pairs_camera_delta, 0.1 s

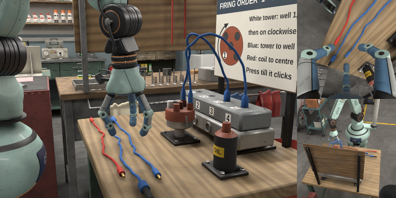R -47 69 705, 6 96 26, 92 -15 35, 68, tips 0 -42 147, 37 21 147, -37 21 147. Base. Camera 326, -1 -98 -21

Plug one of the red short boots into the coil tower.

position x=-15 y=+35 z=-11 rotation rx=-2.7 ry=+1.9 rz=+2.9 grip=+1 thumb thumb_x=+0 thumb_y=+0 thumb_z=+0 index index_x=+0 index_y=+0 index_z=+0 middle middle_x=+0 middle_y=+0 middle_z=+0
